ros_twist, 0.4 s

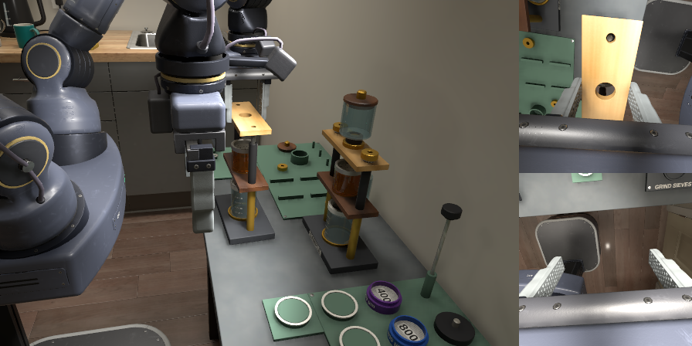R 303 -321 272, 0 0 -100, 0 -100 0, 110. L 422 1 242, 0 0 -100, -100 -5 0, 57. Base. Camera 276 -710 503, 22 86 -47, 97 -22 4

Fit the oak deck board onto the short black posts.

right_twist: {linear: {x: 0.001, y: 0.000, z: 0.000}, angular: {x: 0.00, y: 0.00, z: 0.00}}
right_gripper: {position: 0.110}
left_twist: {linear: {x: -0.002, y: 0.000, z: -0.010}, angular: {x: 0.00, y: 0.00, z: 0.00}}
left_gripper: {position: 0.047}
cmd_vel: {linear: {x: 0.000, y: 0.000}, angular: {z: 0.000}}
